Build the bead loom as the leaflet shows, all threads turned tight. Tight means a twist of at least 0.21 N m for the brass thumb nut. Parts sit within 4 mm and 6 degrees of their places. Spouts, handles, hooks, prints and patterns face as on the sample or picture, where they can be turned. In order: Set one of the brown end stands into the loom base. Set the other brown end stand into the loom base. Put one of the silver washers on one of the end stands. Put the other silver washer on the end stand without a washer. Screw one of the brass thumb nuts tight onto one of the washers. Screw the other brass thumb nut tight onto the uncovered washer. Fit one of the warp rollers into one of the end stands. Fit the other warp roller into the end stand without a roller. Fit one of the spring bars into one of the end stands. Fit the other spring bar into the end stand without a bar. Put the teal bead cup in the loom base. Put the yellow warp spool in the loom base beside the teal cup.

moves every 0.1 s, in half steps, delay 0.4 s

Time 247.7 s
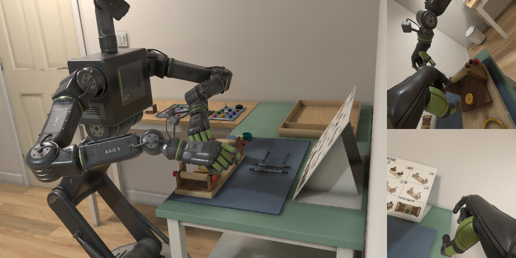C518 R517613499562576517574449456032t517514611i516579611m507544574r490540566l478539559e393597497 L500624557523593471523524594016t515475624i515431626m506456574r490460566l478461559e523584661

R530516551475472503500t499496500i500499499 L551480597501480529500
R530514551475474503500t499498499i500495498m500500498r500500498l501501499 L551482597502482527500
R529514553475474503500t500499500i500498500m499500500r499500500l501500500 L551482597502482527500
R529516553475472503500t501503500 L549482596501480529500
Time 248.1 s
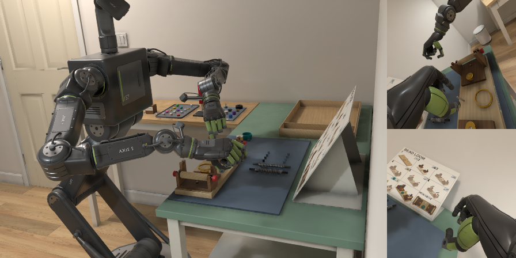C518 R524617510557581514582446482015t517526606i517569608m507544574r490540566l478539559e400597496 L511621578507596474502526597016t515475624i515431626m506456574r490460566l478461559e522580686

R530516551475472503500i500501501m500500501r500500501 L547482595501480529500
R528516550474474505500i500497499r500500499e555480503 L549482596501480529500e455478562
R528516550474474505500t500502500i500499500r501500500 L549482596502480527500
R528516550475472503500i500498499 L549482596502482527500
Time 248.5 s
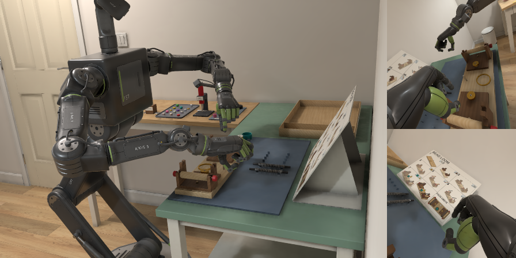C518 R530621521552585509584447510014t517525606i518565607m506543573r490540565l479539559e410595496 L522617599491596474483524596016t515475624i515431626m506456574r490460566l478461559e515574707

R527516552476472504500i500501500r500500501 L547482595501482529500
R528516550476474504500 L547482595501480529500
R528516550475474503500i500501501 L547484595501480529500
R528516550475472503500 L547488592502482527500
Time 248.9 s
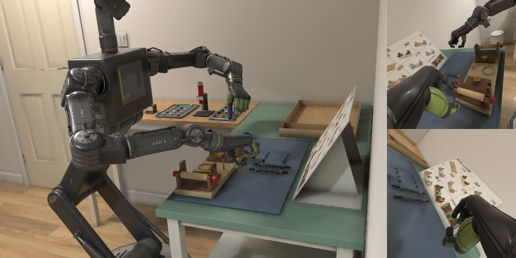C518 R537625532548588502581454536011t518528606i518564607m506543574r490540566l479539559e422591497 L532613620475593473464518592016t515475624i515431626m506456574r490460566l478461559e504569722

R528516550475472503500 L542494585503484525500
R528516550475472503500 L530508558501488517500
R526518549475474503500 L516520531502492508500
R527518547475474503500 L504516512
